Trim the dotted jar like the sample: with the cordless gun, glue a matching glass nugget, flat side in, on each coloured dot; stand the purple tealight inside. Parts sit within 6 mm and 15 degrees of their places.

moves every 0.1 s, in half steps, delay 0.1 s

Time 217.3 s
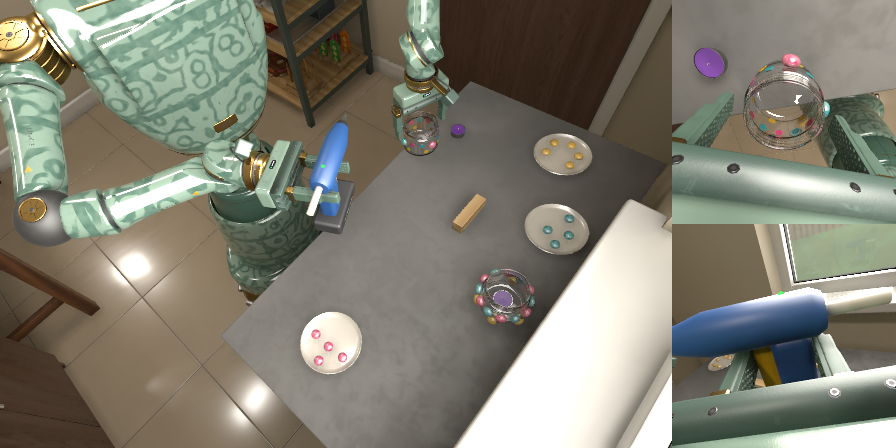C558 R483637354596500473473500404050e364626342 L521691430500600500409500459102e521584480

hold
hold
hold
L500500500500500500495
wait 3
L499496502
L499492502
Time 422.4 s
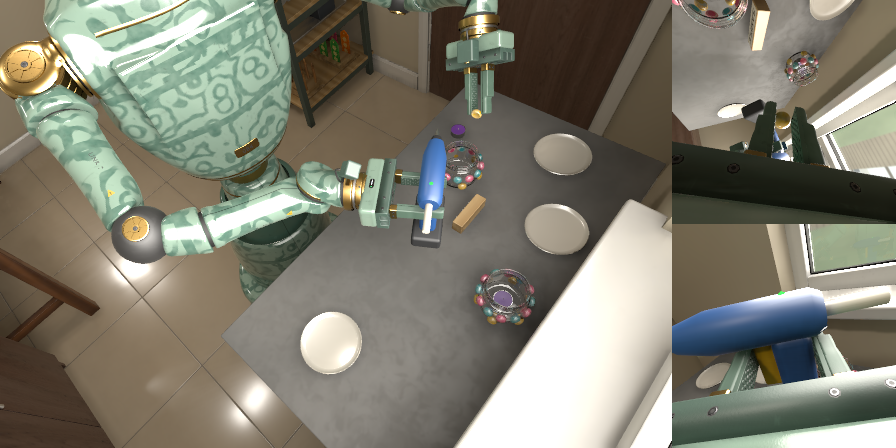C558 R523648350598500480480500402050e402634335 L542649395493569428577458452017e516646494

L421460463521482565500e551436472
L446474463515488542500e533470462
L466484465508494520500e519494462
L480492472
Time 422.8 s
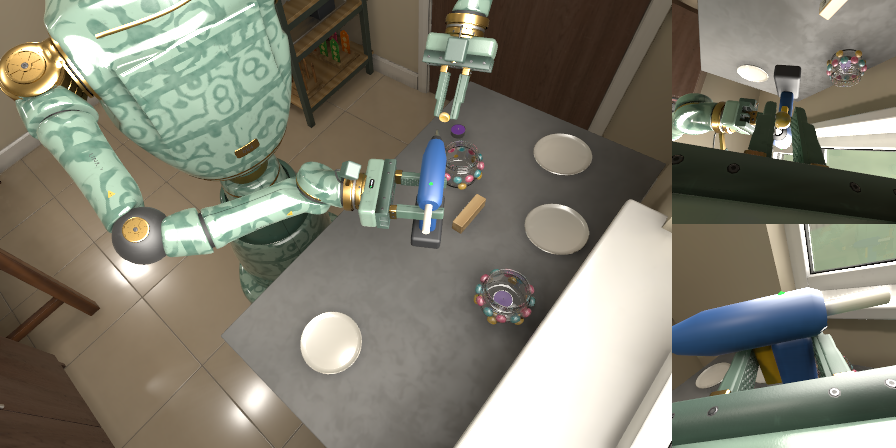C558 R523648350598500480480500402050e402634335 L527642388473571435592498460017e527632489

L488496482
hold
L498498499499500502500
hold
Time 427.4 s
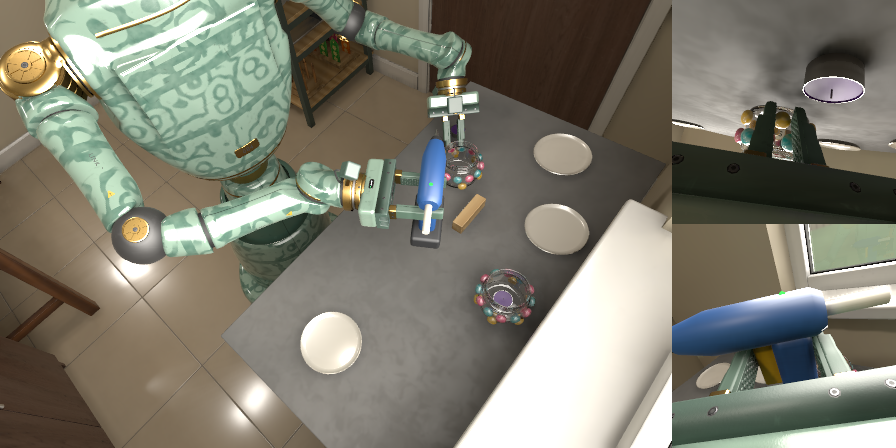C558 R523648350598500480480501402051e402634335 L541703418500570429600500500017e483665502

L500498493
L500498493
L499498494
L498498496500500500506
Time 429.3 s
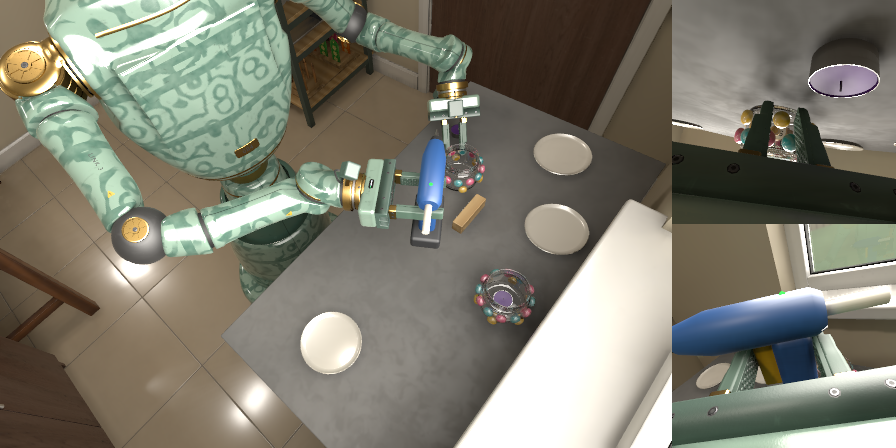C558 R523648350598500480480501402051e402634335 L541702417500571429600500500023e484665502

L499446526506504499500
L499426523509510497500e536458537
L499414523515516496500e553444536
L500428524523526494500
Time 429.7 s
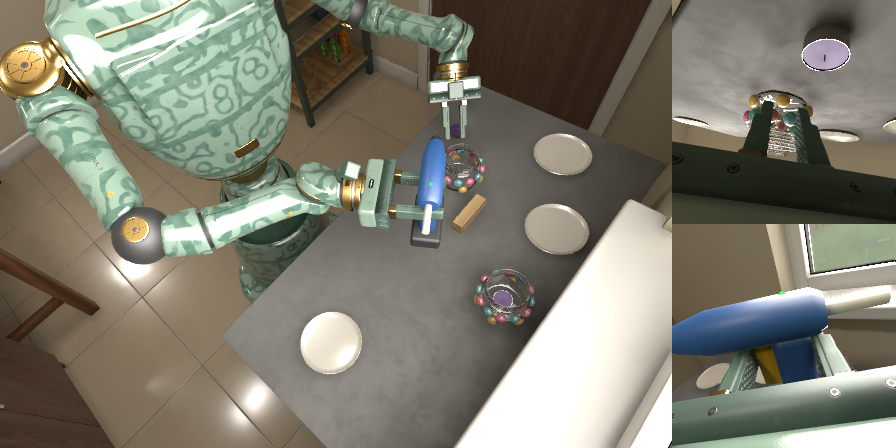C558 R523648350598500480480501402051e402634335 L541692422499573432600498497023e488659508

L504450527532534493536
L507474529540538488500
L508488530546540486500
L512494532548538482500
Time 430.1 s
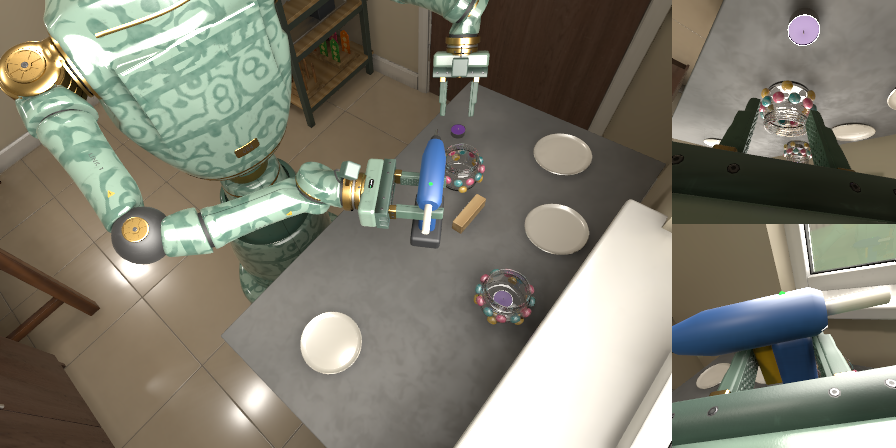C558 R523648350598500480480501402051e402634335 L541681428491587451596495474060e504643513

L512496532548536482500
L510508528542530485500
L509520523536524486500
L506538516526516491500e529472476
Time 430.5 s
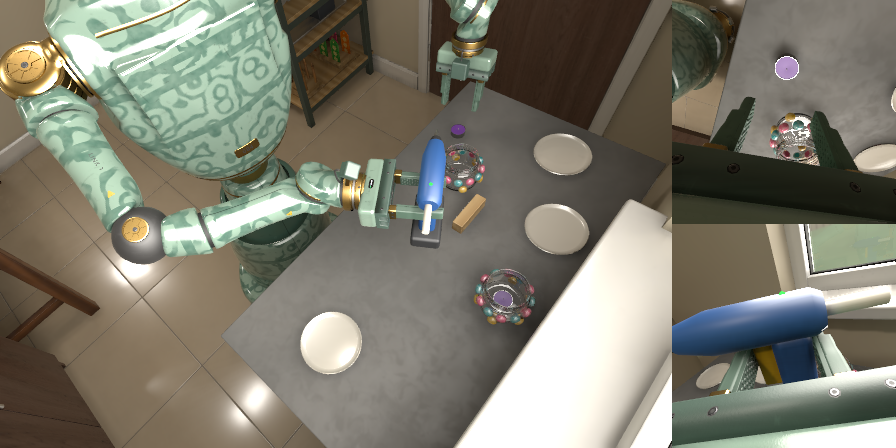C558 R523648350598500480480501402051e402634335 L544681434495599486586497449059e519625509

L503548509516510494500e511510481
L499544504508504496500
L499530502
L499514502
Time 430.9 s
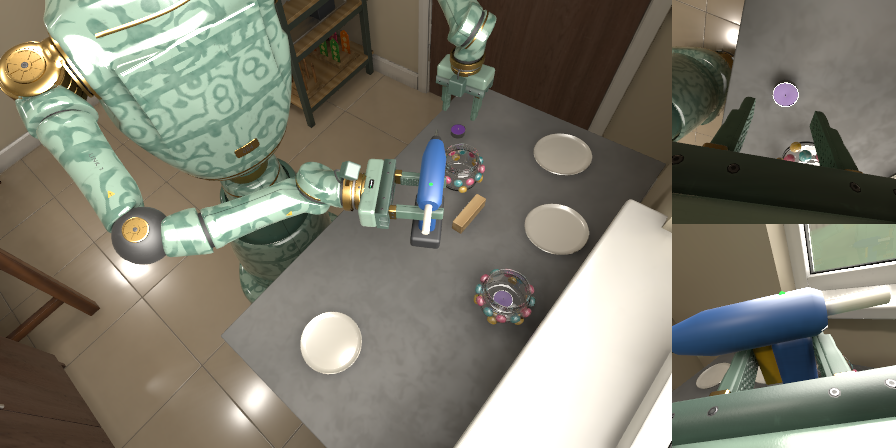C558 R523648350598500480480501402051e402634335 L545690436500600500581500442059e523624504

L498504499500500500500
L498500499
hold
hold
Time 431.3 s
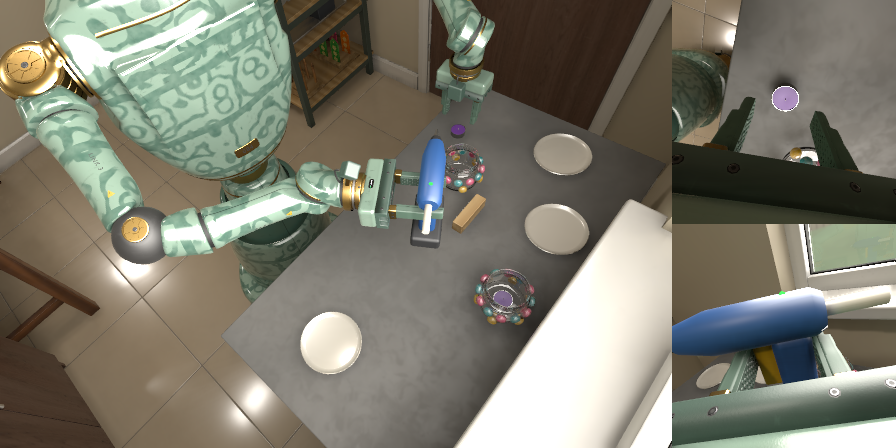C558 R523648350598500480480501402051e402634335 L545692436500600500581500442059e522626504

L498506499
L498518499
L498532499
L499540497
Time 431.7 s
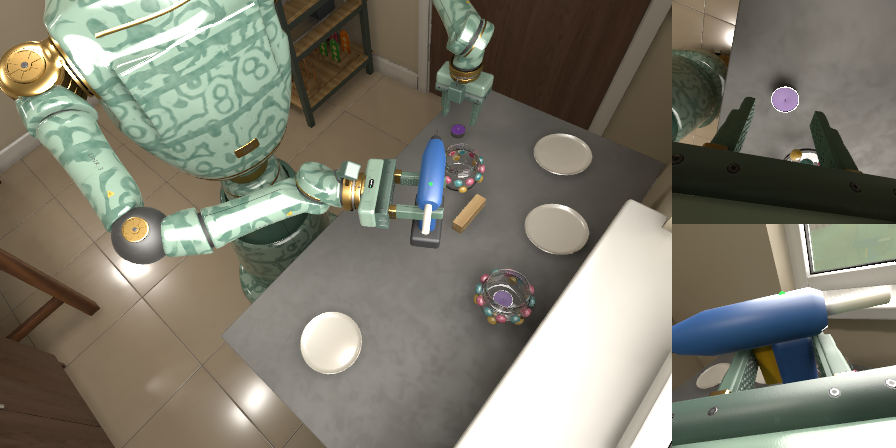C558 R523648350598500480480501402051e402634335 L545694436500600500581500442059e522627504

L499540497
L500534500500500500488
L499524502
L499514502
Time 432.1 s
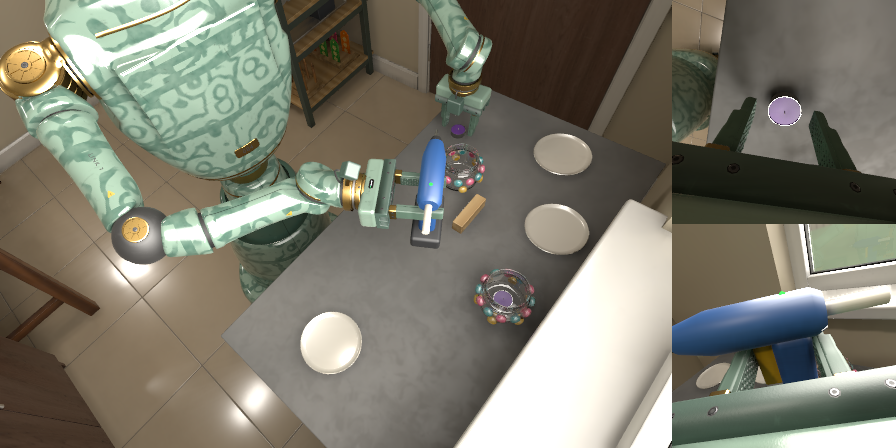C558 R523648350598500480480501402051e402634335 L545702436499600501581501442047e520634502

hold
hold
L500498500500500500484
hold
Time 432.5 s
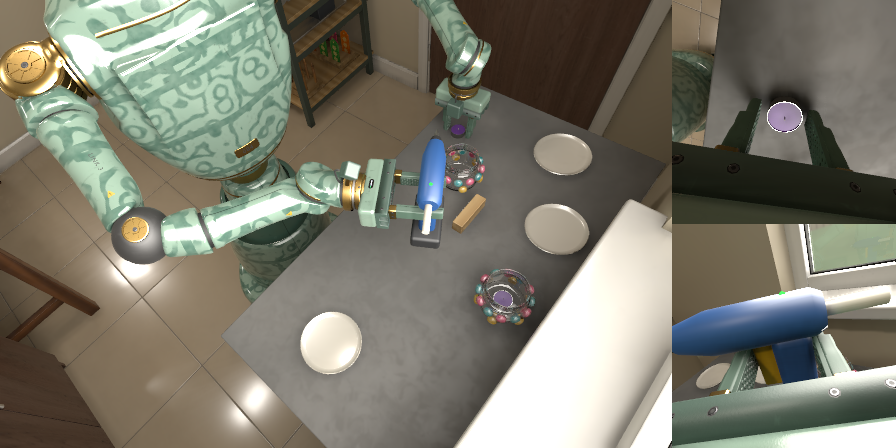C558 R523648350598500480480501402051e402634335 L545704436500600501581501442047e519635502

hold
L497500501
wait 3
L500490500
L500480500500502500500
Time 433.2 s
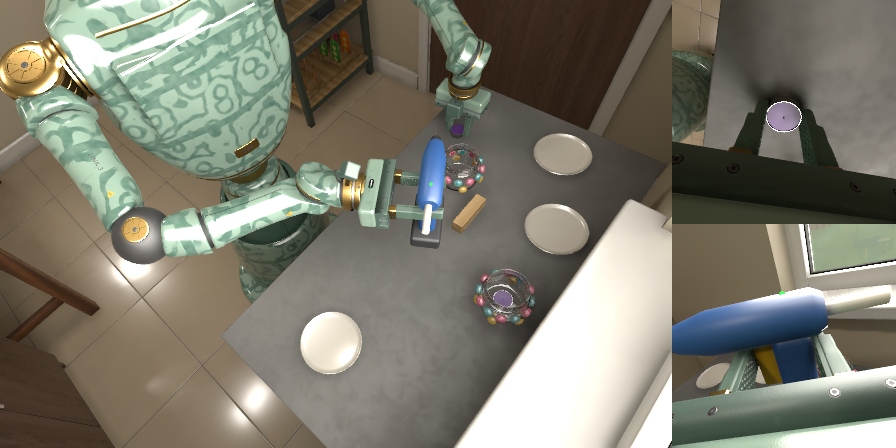C558 R523648350598500480480501402051e402634335 L545704436500600501581501442034e519635502

L499460497500504500500
L497442493500506500500e514466505
L497424486499514502500e519458501
L496416478499522504500e523460491
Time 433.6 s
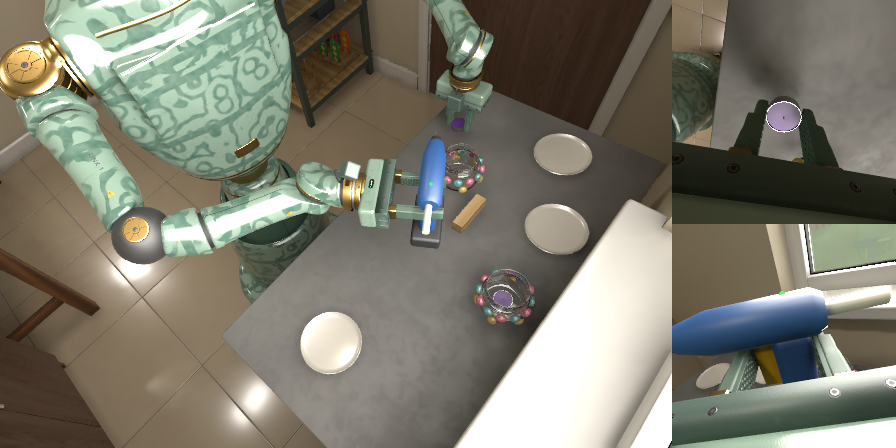C558 R523648350598500480480501402051e402634335 L545697435500600500580501440034e521630502

L492426458499536504500e523488470
L489444442498552506500e518524449
L488470422497570505500e515554425
L487490409496582502500e510566407
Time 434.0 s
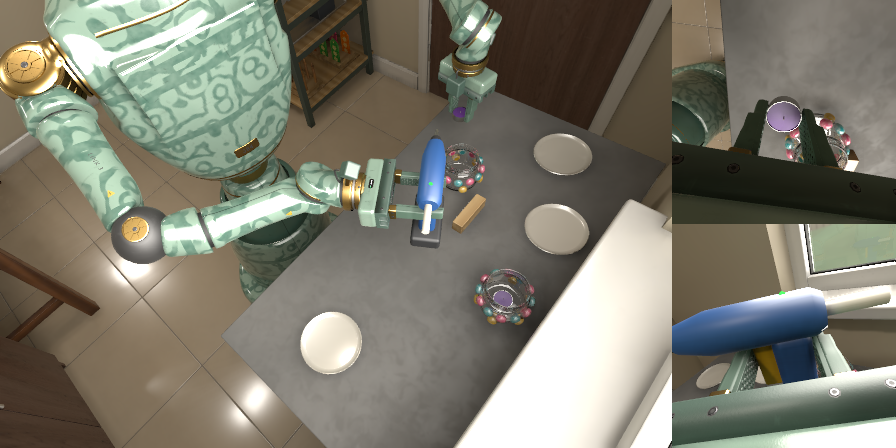C558 R523648350598500480480501402051e402634335 L544682427497600500561502421034e526628497

L487502406497584498500e504564403
L488504414497578493500e496552410
L491504436497558493500
L494502459497536493500
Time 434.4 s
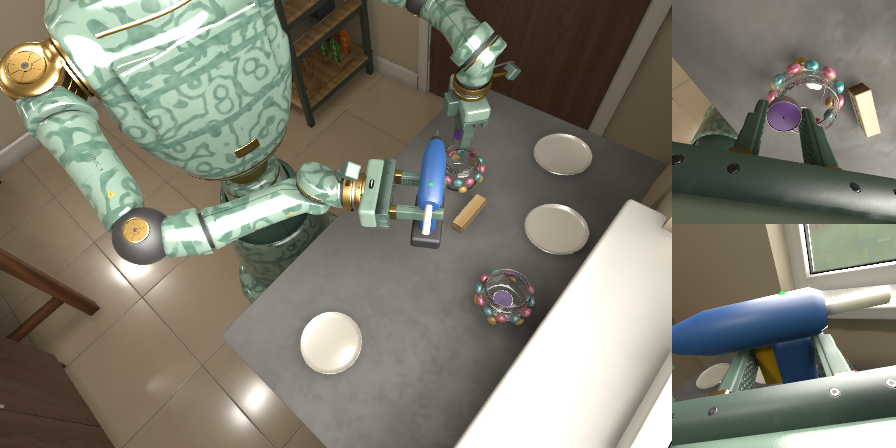C558 R523648350598500480480501402051e402634335 L541681408497600501506501400034e527640477

L498500482498518496500
hold
hold
L497500501
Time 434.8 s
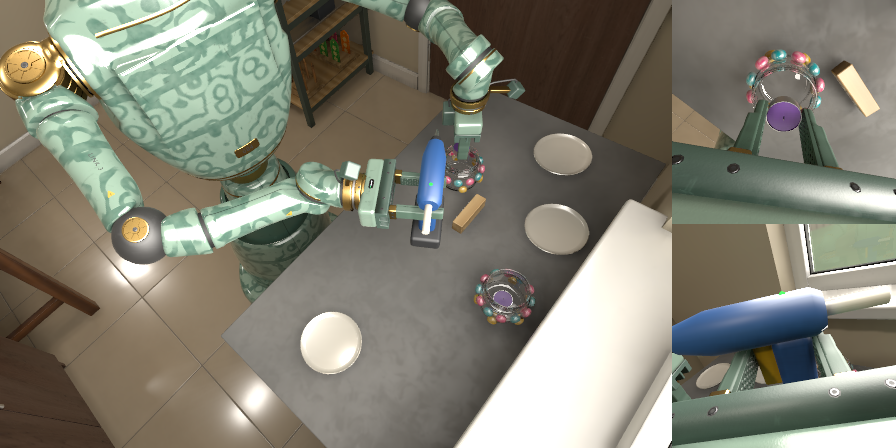C558 R523648350598500480480501402051e402634335 L541681403500600500489500401034e526643471

L499500502
L499506502
L502512501
L502522501
L500530500
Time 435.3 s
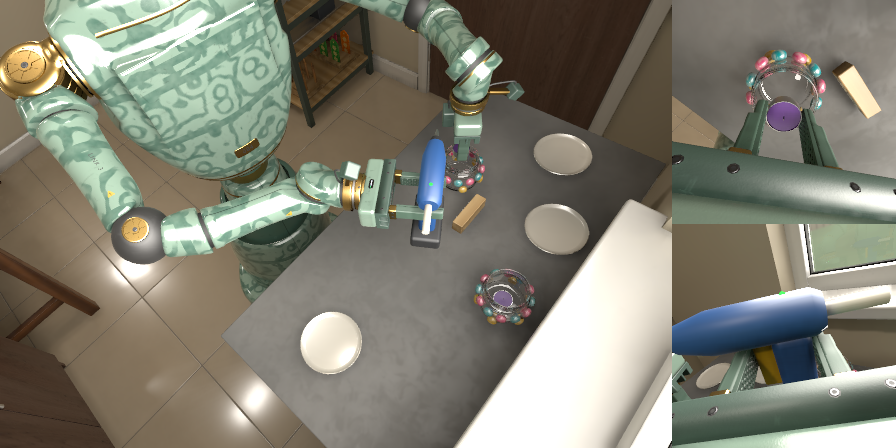C558 R523648350598500480480501402051e402634335 L541683403500600500489500401034e525644471

L500536500
L500534500
L499526502
L499514502
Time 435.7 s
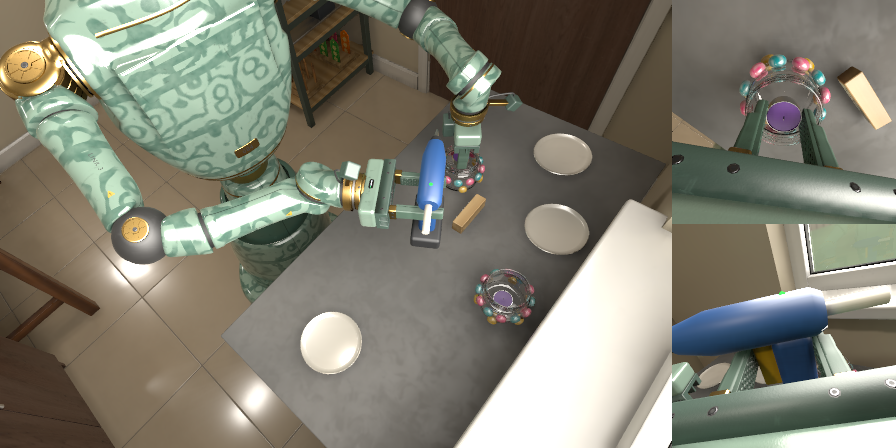C558 R523648350598500480480501402051e402634335 L541690402500600500489500401034e523648471

L499506502
hold
hold
L498500499
L498502499
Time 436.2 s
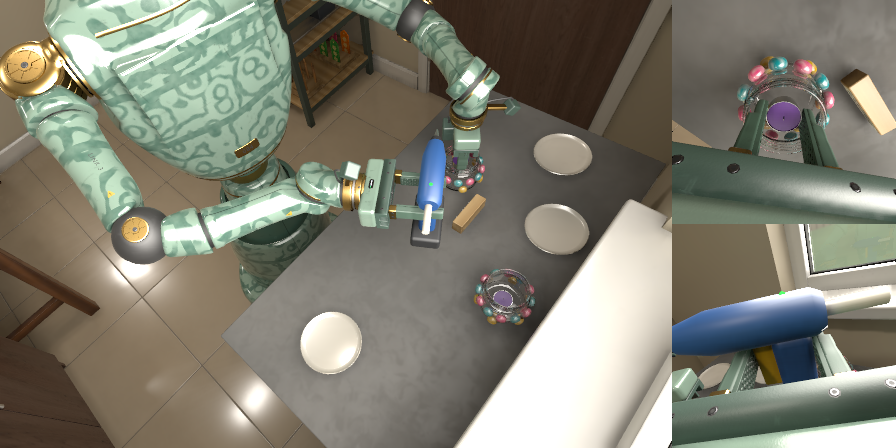C558 R523648350598500480480501402051e402634335 L541692403500600500489500401034e522649471

L500506500e492510497
L500508500
L500510500
L500510500
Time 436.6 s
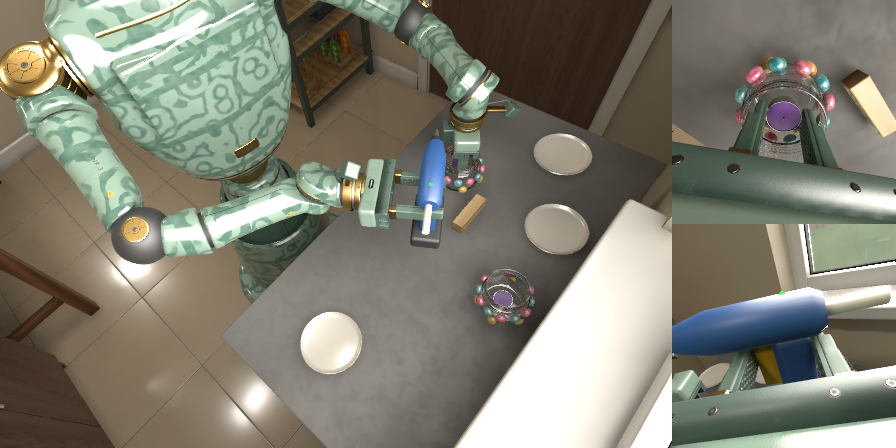C558 R523648350598500480480501402051e402634335 L541694402500600500489500401034e521651471

L499510502
L497510501
L497510501
L499510502
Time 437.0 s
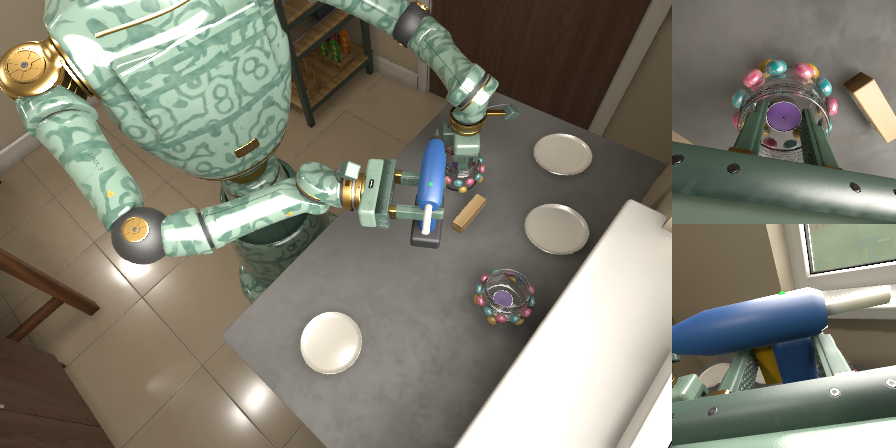C558 R523648350598500480480501402051e402634335 L541696402500600500489500401034e520652471

L502510501
L500510500
L497510501
L497510501
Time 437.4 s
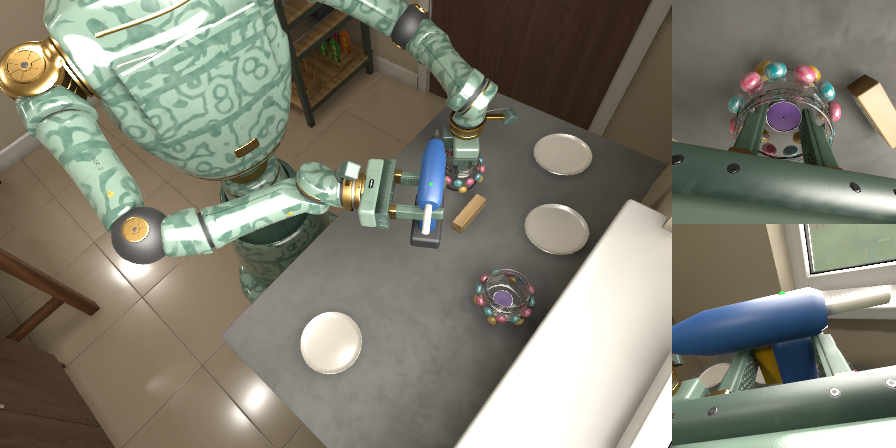C558 R523648350598500480480501402051e402634335 L541699402500600500489500401034e519653470

L499510502
L499510502
L500510500
L500510500
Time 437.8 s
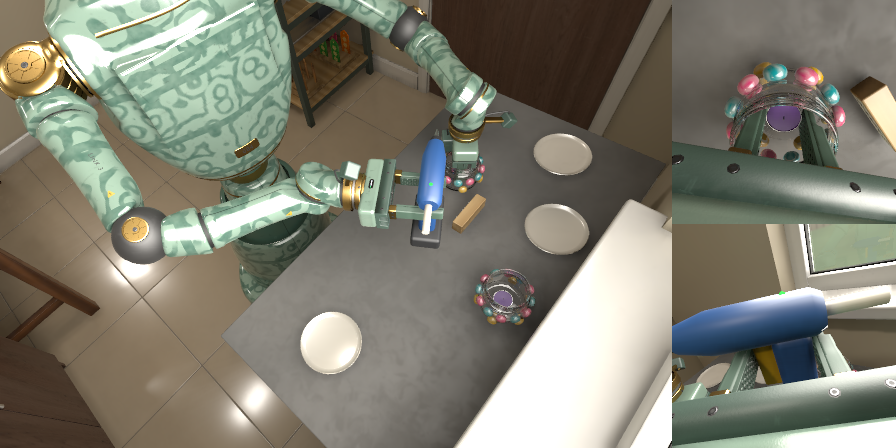C558 R523648350598500480480501402051e402634335 L541701402500600500489500401034e518654471

L497510501
L499510502
L499508502
L499498502
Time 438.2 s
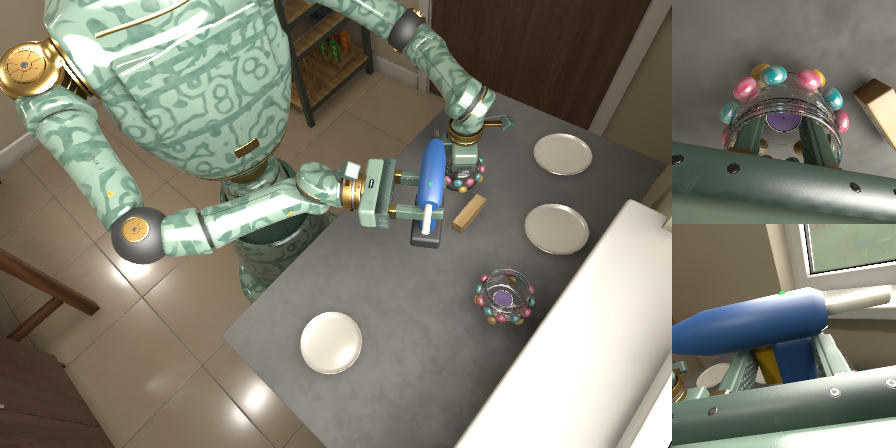C558 R523648350598500480480501402051e402634335 L541703402500600500489500401034e517655470

hold
hold
hold
hold
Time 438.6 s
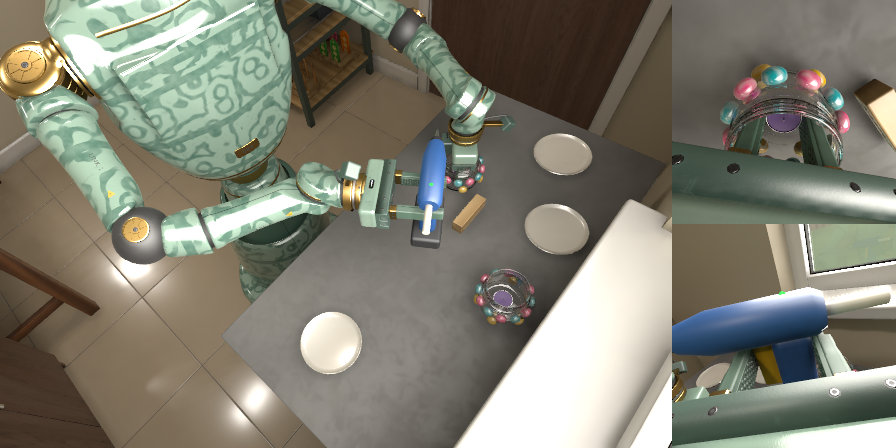C558 R523648350598500480480501402051e402634335 L541703402500600500489500401034e517655470

L500498500
L500498500500500500503
hold
L500496500
L500492500
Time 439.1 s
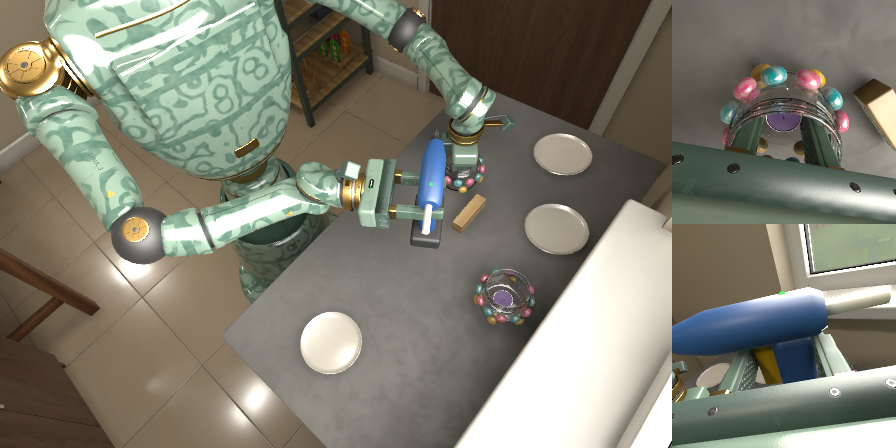C558 R523648350598500480480501402051e402634335 L541703402500600500489500401037e517655470

L499486502
L499480502
L499480502
L498484499
